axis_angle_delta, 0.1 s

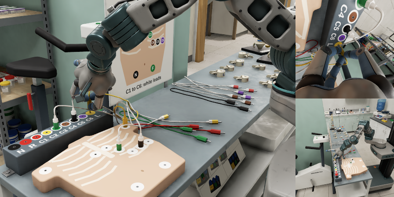R 706 99 107, 59 -24 -77, 73 -27 63, 125, tips 0 -26 162, 9 0 153, 0 118 143, -11 0 154. Base. Camera 35 651 459, 58 -72 -39, -78 -63 0

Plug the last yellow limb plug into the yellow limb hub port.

position: 0.0 -0.1 -0.5; rotation: -0.29 0.94 0.17 0.5; gripper: 12.4; thumb: 0.0 0.1 0.0; index: -1.0 0.0 -0.5; middle: 0.0 0.0 0.0; ring: 1.0 0.0 -0.5
base: 0.0 0.0 0.0
